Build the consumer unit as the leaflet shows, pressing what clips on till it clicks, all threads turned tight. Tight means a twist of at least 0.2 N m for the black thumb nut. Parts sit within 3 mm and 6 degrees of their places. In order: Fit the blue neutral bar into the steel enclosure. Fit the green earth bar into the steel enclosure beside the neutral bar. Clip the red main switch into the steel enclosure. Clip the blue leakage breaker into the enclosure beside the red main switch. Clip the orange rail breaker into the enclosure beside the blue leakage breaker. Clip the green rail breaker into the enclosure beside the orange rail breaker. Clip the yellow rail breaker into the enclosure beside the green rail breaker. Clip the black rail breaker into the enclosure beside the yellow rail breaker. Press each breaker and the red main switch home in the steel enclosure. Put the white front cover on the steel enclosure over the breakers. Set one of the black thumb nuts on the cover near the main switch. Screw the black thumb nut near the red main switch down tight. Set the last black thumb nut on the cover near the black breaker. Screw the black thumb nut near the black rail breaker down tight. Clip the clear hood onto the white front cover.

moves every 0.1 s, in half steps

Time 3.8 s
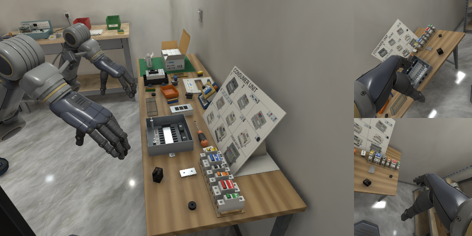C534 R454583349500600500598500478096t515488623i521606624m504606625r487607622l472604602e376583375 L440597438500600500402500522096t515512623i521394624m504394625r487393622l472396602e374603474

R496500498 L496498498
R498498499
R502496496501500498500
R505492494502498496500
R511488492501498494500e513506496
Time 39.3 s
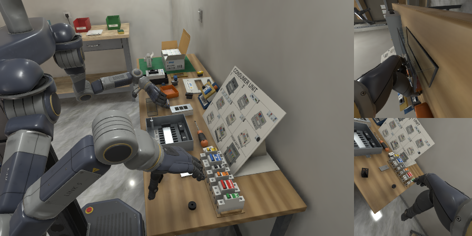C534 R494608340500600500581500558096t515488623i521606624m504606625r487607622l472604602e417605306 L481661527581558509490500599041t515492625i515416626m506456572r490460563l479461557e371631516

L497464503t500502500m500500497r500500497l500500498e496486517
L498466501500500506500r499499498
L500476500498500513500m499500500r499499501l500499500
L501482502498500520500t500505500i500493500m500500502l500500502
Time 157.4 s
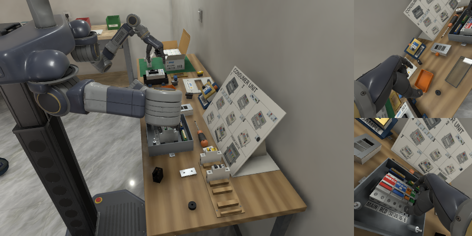C534 R487646446501600500599499515040t514508624i515581625m507544569r490540561l478540555e488573372 L468608553500600500403500526049t515497624i515409626m506456574r490460566l479461560e388609557

Rr500501504l500500503
Rm500499503
Rm500500502r500500502
Rm500500501r500500502l501500501
Rr500499501
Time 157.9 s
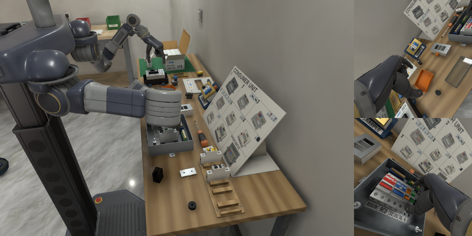C534 R487646446501600500599499515038t514510624i515582625m506544574r490541565l478540558e488573372 L468608553500600500403500526049t515497624i515409626m506456574r490460566l479461560e388609557

R499496498t500499500i500502500
R500478497l500499501
R500456494
R510440487e492460478
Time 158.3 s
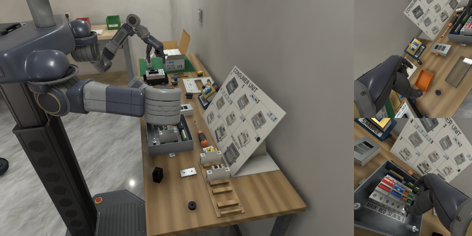C534 R487641446501600500599499515039t514510624i515584625m506544574r490540566l479539559e488570371 L468608553500600500403500526049t515497624i515409626m506456574r490460566l479461560e388609557

R523434475e485450455
R543448455e471460430
R559470439e461472415
R569488430e454484413
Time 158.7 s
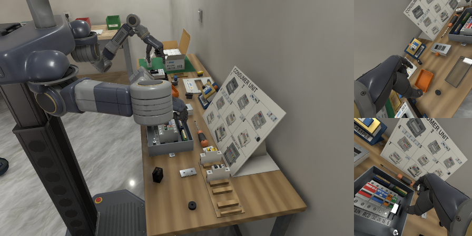C534 R496631437501600500599499515039t514510624i515584625m506544574r490540566l478539559e482562357 L468608553500600500403500526049t515497624i515409626m506456574r490460566l479461560e388609557

R572496427e452490423
R572500427500498500500e451492431
R572500427e453492443
R571498429
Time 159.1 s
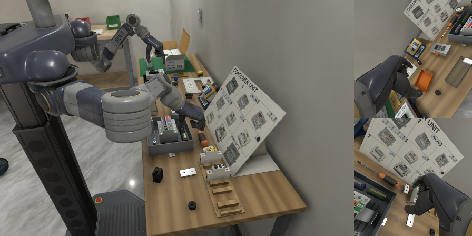C534 R513630421501600500599499516039t514510624i515584625m506544574r490540566l478539559e472559341 L468608553500600500403500526049t515497624i515409626m506456574r490460566l479461560e388609557

R568500431
R554512443
R540526458
R522536476e499518496
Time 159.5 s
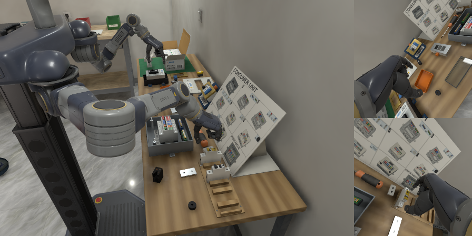C534 R524632410501600500599499516039t514510624i515584625m506544574r490540566l478539559e466562335 L468608553500600500403500526049t515497624i515409626m506456574r490460566l479461560e389609557

R508536491
R499522498
R497506500
hold
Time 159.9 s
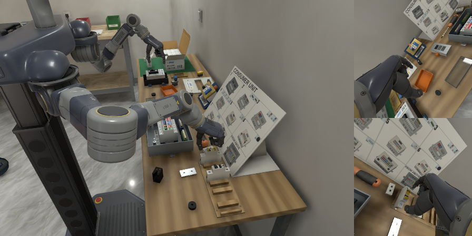C534 R527638408501600500599499516039t514510624i515584625m506544574r490540566l478539559e466564335 L468608553500600500403500526049t515497624i515409626m506456574r490460566l479461560e388609557

hold
hold
R499500498
hold
R497500500
R497500500
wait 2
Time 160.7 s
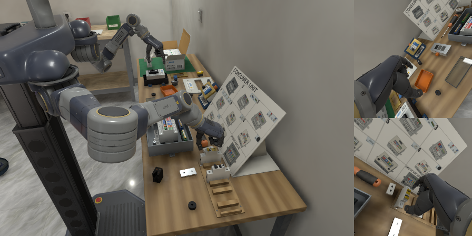C534 R526638408501600500599499516039t514510624i515584625m506544574r490540566l478539559e467565335 L468608553500600500403500526049t515497624i515409626m506456574r490460566l479461560e388609557

R503516503500498500500
R505534509498496501500
R504538507
R501532502
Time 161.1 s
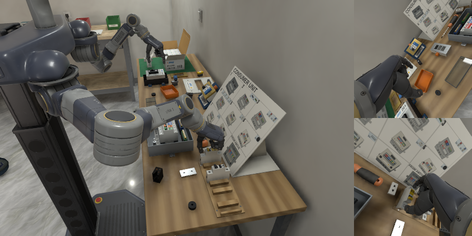C534 R527644409500600499598500517039t514510624i515584625m506544574r490540566l478539559e468569337 L468608553500600500403500526049t515497624i515409626m506456574r490460566l479461560e388609557

R499518498
hold
hold
hold
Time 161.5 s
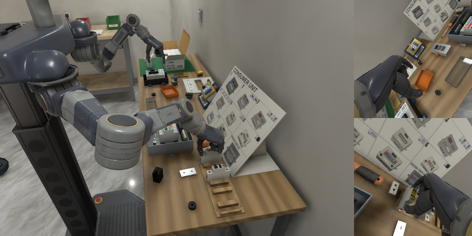C534 R528646409501600500598500517039t514510624i515584625m506544574r490540566l478539559e469571337 L468608553500600500403500526049t515497624i515409626m506456574r490460566l479461560e388609557

Rt500504500i500496500
Rt500505500i500495500
hold
Rt501504500i501495500
Rt501504500i501495500
Ri500495500
Rt500504500i500495500
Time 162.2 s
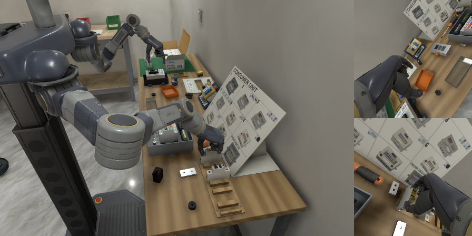C534 R528646409500600500598500517032t515514624i515579625m506544574r490540566l478539559e469571337 L468608553500600500403500526049t515497624i515409626m506456574r490460566l479461560e388609557

Rt500504500i500495500
Rt500504500i500495500
Rt500504500i500495500
Rt500504500i500495500
Rt500504500i500499500
Rt501503500i501496500
Rt501511498i502488498m500500498r500501498l500500498
Rt501519496i502480495m500500497r500500497l501500497
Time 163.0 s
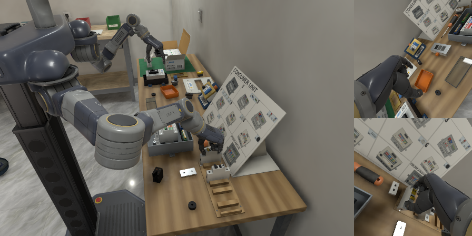C534 R528646409500600500598500517025t515519624i515575625m506544573r490540565l478539558e469571337 L468608553500600500403500526049t515497624i515409626m506456574r490460566l479461560e388609557

Rt501521495i502478494m500500497r500500497
Rt502522495i503478495m500500497r500500497l501501497
Rm500500497r500500497
Rm500500497r500500497l500501498
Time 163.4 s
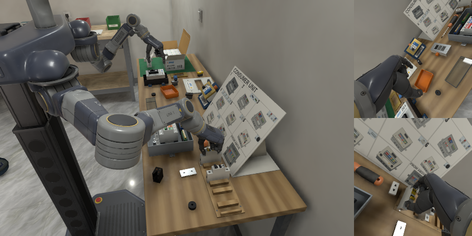C534 R528646409500600500598500517024t515520624i515574625m506544569r490540561l479540555e469571337 L468608553500600500403500526049t515497624i515409626m506456574r490460566l479461560e388609557

Rt501521495m500500497r500500497l500500498
hold
R496498498m500500497r500501498l500501498
R496480498e499478498
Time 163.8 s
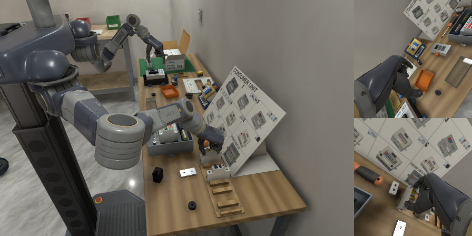C534 R527646409500600499599500517024t515520624i516574625m506544565r490541558l479541552e469571337 L468608553500600500403500526049t515497624i515409626m506456574r490460566l479461560e388609557

R499454498e498462501
R500424500m500501498r500501498l500501499e493446498
R494406502e488442495
R481404511e489462496
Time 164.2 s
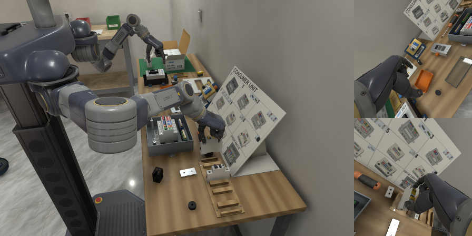C534 R527629410500600499599500517025t515520624i516574625m506545563r490542556l478542551e467560336 L468608553500600500403500526049t515497624i515409626m506456574r490460566l479461560e388609557

R464416523t502521495r499502499e494482500
R443442538e505504503
R426468553e520516514
R416488562e532508528
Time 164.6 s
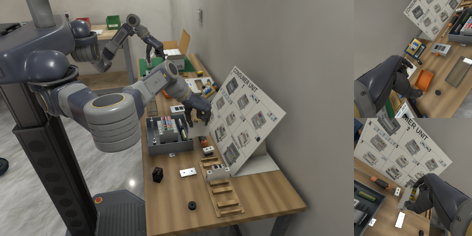C534 R514618419500600500598500517025t515520624i516574625m506545563r490543556l478542551e468559337 L468608553500600500403500526049t515497624i515409626m506456574r490460566l479461560e388609557

R412498563e539498543
R412500563500502500500e545490556
R413504561e550492570
R421520555e550504576
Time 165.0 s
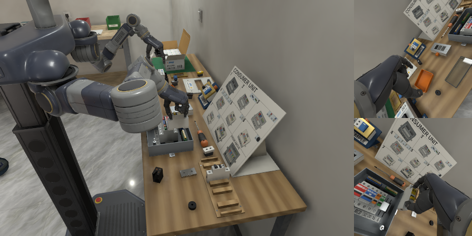C534 R495619433501600500599499516025t515520624i516574625m506545563r490543556l478542551e477558349 L468608553500600500403500526049t515497624i515409626m506456574r490460566l479461560e389609557

R433540547e545518574
R455564531e534534558
R476576512t503521495e520546538
R490568501e510538521
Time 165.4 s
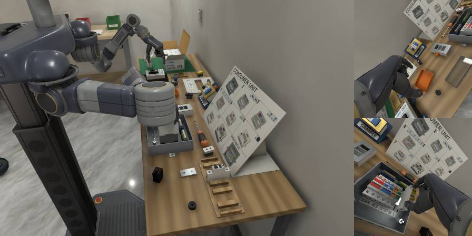C534 R486634439500600499599500516025t516520624i516574625m506545563r490543556l478542551e485565362 L468608554500600500403500526049t515497624i515409626m506456574r490460566l479461560e389609557

R496548498
R499524498
hold
hold
R499498498
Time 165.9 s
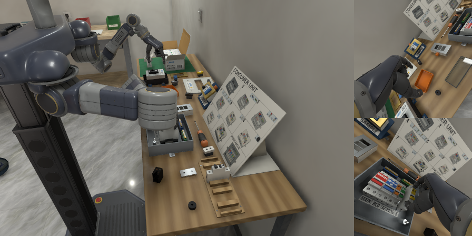C534 R486638439500600500599500516025t516520624i516574625m506545563r490543556l478542551e486569363 L468608553500600500403500526049t515497624i515409626m506456574r490460566l479461560e389609557

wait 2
R499504498500502500500
R498510501
R498514504500502500500
R497516503
